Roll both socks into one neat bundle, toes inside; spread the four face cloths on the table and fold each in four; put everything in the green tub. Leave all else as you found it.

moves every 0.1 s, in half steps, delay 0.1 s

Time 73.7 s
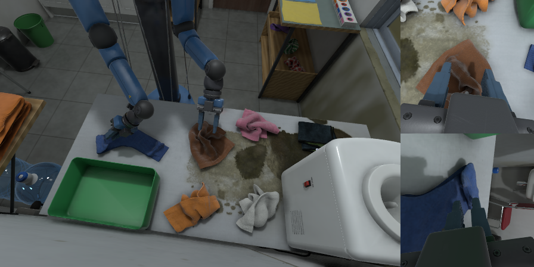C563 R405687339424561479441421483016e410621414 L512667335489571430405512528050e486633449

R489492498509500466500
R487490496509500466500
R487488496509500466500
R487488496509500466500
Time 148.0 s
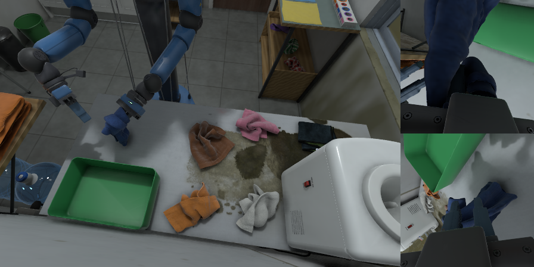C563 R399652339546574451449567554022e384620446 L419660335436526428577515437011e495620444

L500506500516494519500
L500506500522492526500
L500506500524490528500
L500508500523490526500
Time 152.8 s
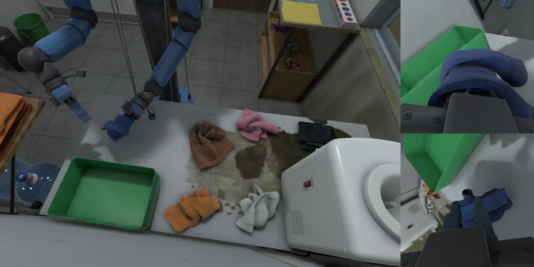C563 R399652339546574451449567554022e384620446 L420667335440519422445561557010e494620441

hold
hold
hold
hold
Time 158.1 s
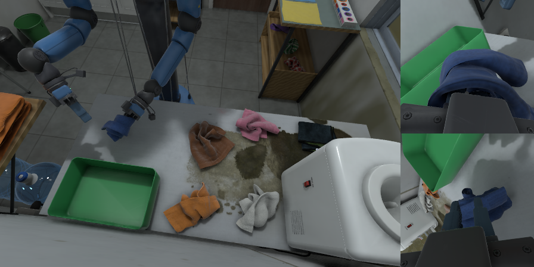C563 R401652339547575454449566555022e384620444 L420667335440519422445561557010e494620441

R524504506513488495540
R528504507515486493540
R528506507515486493540
R525508505513486495540
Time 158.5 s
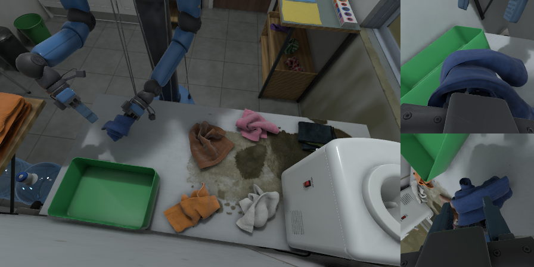C563 R406653340554577465447563556056e383619440 L420667335441519422445561557010e494620441

R525512503511488496531
R526520499507494496500
R527528493
R525530491
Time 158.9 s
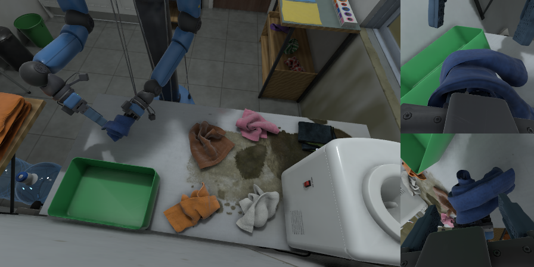C563 R412658340558577475445561557094e384618434 L420667335441519422445561557010e494620441

R523532491
R523530491
R522528489
R520526490
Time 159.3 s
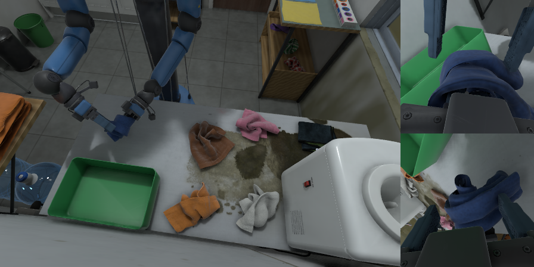C563 R417663338558577474445561557094e384618433 L420667335440519422445561557010e494620441

R518524490
R521524492
R521524492
R515518493
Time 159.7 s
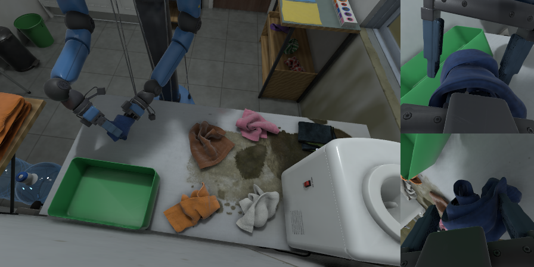C563 R421669336558577474445561557094e385617431 L420667335441519422445561557010e494620441

R511512496
hold
hold
hold
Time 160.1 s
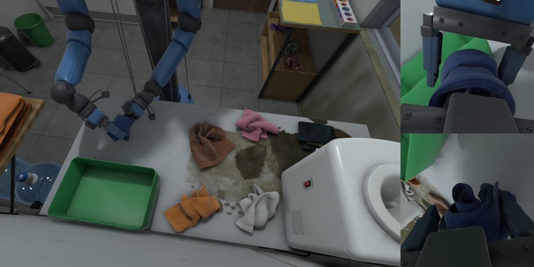C563 R423672335558577474445561557094e386617429 L420667335440519422445561557010e494620441

R500500500
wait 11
R500498500500500500497
R502498498500500500496
R502498498
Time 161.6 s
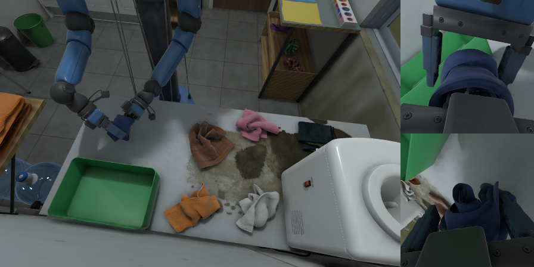C563 R423671335558577474445561557094e386617429 L420667335440519422445561557010e494620441

hold
hold
R500500500500500500497
hold
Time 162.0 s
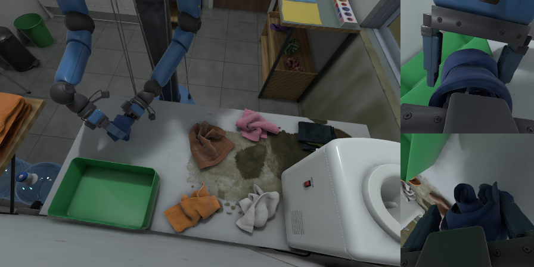C563 R424671334558577474445561557087e386617429 L420667335440519422445561557010e494620441

R500498500500500500497
hold
R500500500500500500497
hold
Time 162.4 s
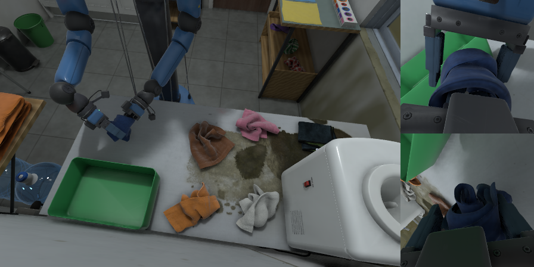C563 R424671334558577474445560557081e386617429 L420667335440519422445561557010e494620441

R500500500500500500497
hold
R500498502500500500497
hold
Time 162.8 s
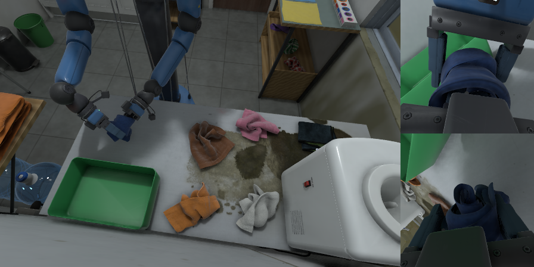C563 R424672334558577474445560557075e386617429 L420667335440519422445561557010e494620441

R500500500500500500497
hold
R500498500500500500497
hold
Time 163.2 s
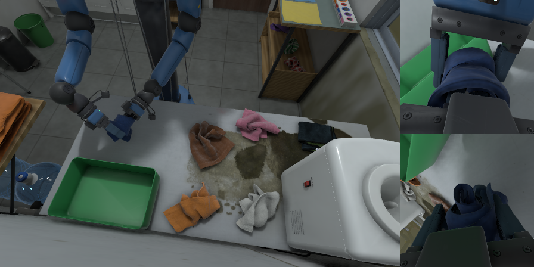C563 R424671334558577475445560557069e386617429 L420667335441519422445561557010e494620441

R500500500500500500497
hold
R500498500500500500497
hold
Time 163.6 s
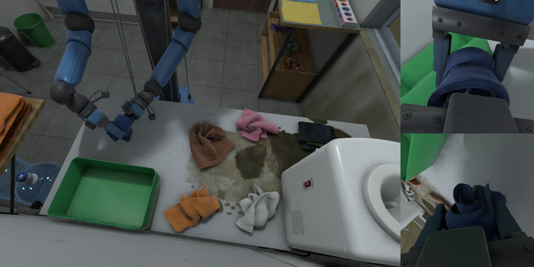C563 R423671335558577475445560557064e386617429 L420667335441519422445561557010e494620441

R500500500500500500497
hold
R502498500500500500497
hold
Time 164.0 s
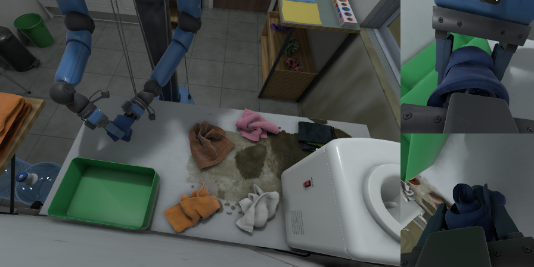C563 R424672335558577475445560558060e386617429 L420667335441519422445561557010e494620441

hold
hold
hold
hold
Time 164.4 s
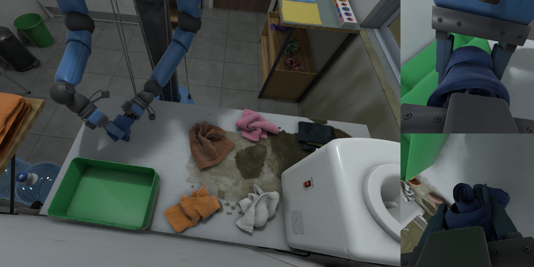C563 R424671335558577475445560558060e386617429 L420667335441519422445561557010e494620441

hold
hold
hold
hold
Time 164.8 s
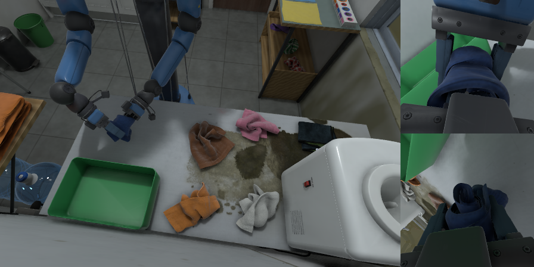C563 R424671335558577475445560558060e386617429 L420667335441519422445561557010e494620441

hold
hold
hold
hold
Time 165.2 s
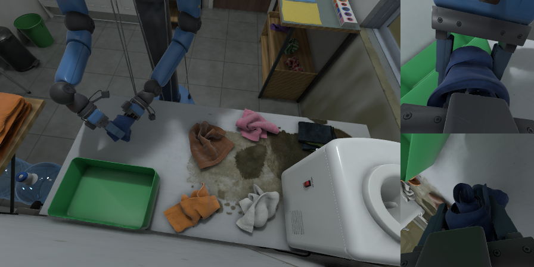C563 R424671335558577475445560558060e386617429 L420667335441519422445561557010e494620441

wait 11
L500500502
L503498505
L505498507
R500500500498500500497 L506498509
R500500500498500500496 L506498511
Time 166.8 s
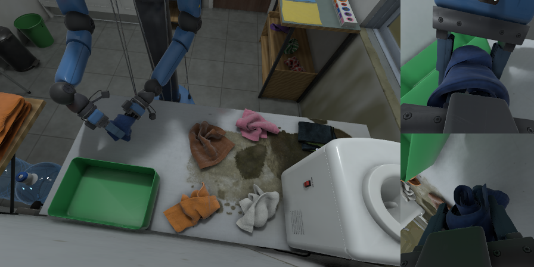C563 R424671335558577475445560558060e386617429 L420667336441519422445561557010e494620442

R500500500500500500508 L506496511
L506496509
R500498498500500500497 L506498509
L506498509
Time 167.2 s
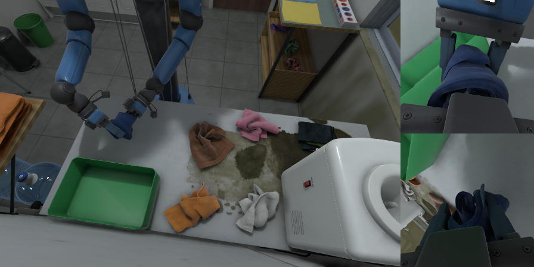C563 R424671335558577474445560557056e386617429 L422666338441520422445561557010e496620444

hold
R500500502500500500497
L500500502
R500500500500500500497
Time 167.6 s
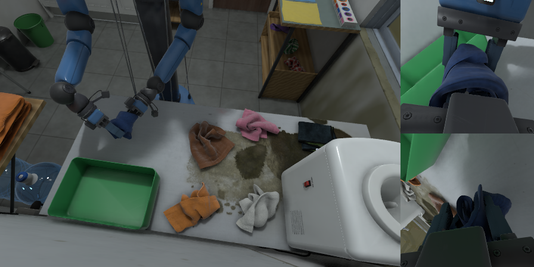C563 R424671335558577474445560557051e386617429 L423666339441519422445561557010e497620445

hold
hold
hold
hold
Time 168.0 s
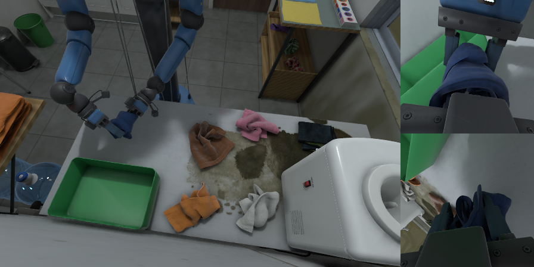C563 R424672335558577474445560557049e386617429 L423666339441519422445561557010e497620445

hold
hold
hold
hold
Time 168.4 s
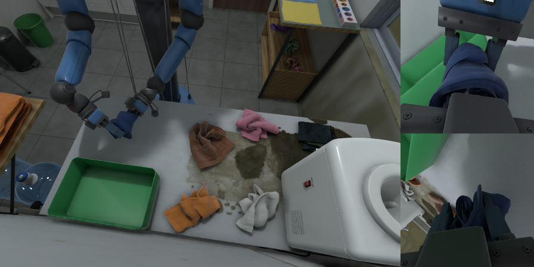C563 R424672335558577474445560557049e386617429 L423666339441519422445561557010e497620445

hold
R500498500500500500519
hold
hold
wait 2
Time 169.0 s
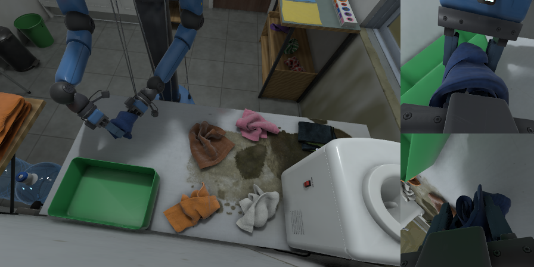C563 R424671335558577474445560557058e386617429 L423666339441519422445561557010e497620445

R500500500
hold
hold
hold
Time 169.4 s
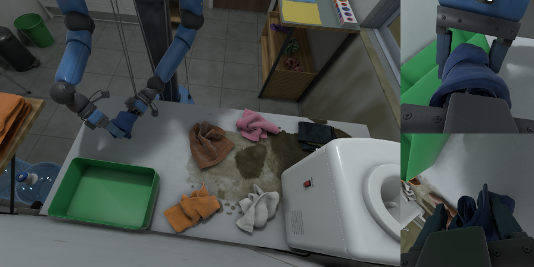C563 R424671334558577474445560557068e386617429 L423666339440520422445561557010e497620445

hold
hold
L497500496
L495500495
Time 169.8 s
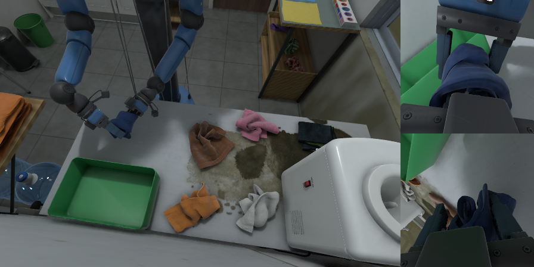C563 R424671334558577474445560557068e386617429 L422666339440519422445561557010e496620445

L494500491
L492502489
L492502491
L495502493
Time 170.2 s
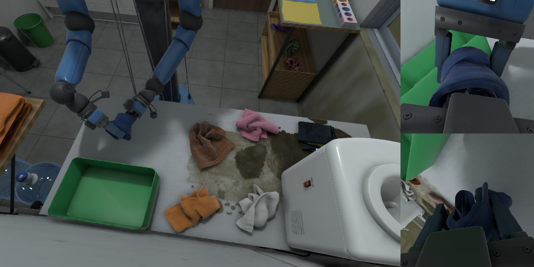C563 R424671334558577474445560557068e386617429 L421667337440519422445561557010e495620443

hold
hold
hold
hold
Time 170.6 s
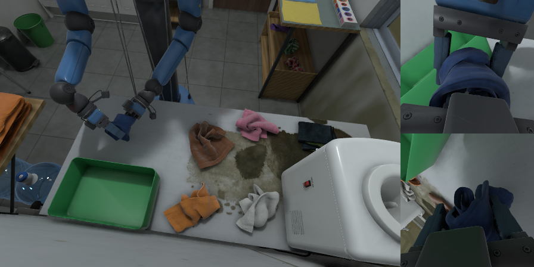C563 R424671334558577474445560557068e386617429 L421667336440519422445561557010e495620442

hold
hold
R500500500500500500496
hold
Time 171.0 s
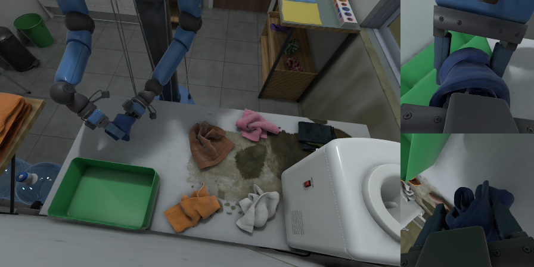C563 R424671334558577474445560557068e386617429 L421667336440519422445561557010e495620442

hold
R500498500500500500496
hold
R500500500500500500496
